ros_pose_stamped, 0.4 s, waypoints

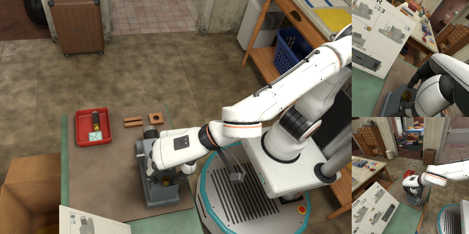R 620 142 175, 7 -1 -100, 98 -20 7, 22, tips 20 36 177, 22 97 178, 9 62 105, -14 57 94, -30 55 85. Base. Camera 760 455 893, -25 -57 -78, -96 26 11
pose: {position: {x: 0.6202, y: 0.1416, z: 0.1746}, orientation: {x: 0.775, y: 0.631, z: 0.022, w: 0.026}}
gripper: {position: 0.0223}
thumb: {thumb_x: 0.0204, thumb_y: 0.0357, thumb_z: 0.1770}
index: {index_x: 0.0219, index_y: 0.0968, index_z: 0.1784}
middle: {middle_x: 0.0089, middle_y: 0.0617, middle_z: 0.1055}
ring: {ring_x: -0.0138, ring_y: 0.0568, ring_z: 0.0936}
little: {little_x: -0.0303, little_y: 0.0551, little_z: 0.0846}
base: {forward: 0.0000, left: 0.0000, turn_left: 0.000}

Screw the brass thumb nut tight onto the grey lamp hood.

pose: {position: {x: 0.6199, y: 0.1405, z: 0.1728}, orientation: {x: 0.785, y: 0.619, z: 0.021, w: 0.025}}
gripper: {position: 0.0128}
thumb: {thumb_x: 0.0214, thumb_y: 0.0417, thumb_z: 0.1769}
index: {index_x: 0.0219, index_y: 0.0904, index_z: 0.1784}
middle: {middle_x: 0.0088, middle_y: 0.0619, middle_z: 0.1058}
ring: {ring_x: -0.0138, ring_y: 0.0567, ring_z: 0.0934}
little: {little_x: -0.0298, little_y: 0.0554, little_z: 0.0840}
base: {forward: 0.0002, left: -0.0001, turn_left: 0.000}
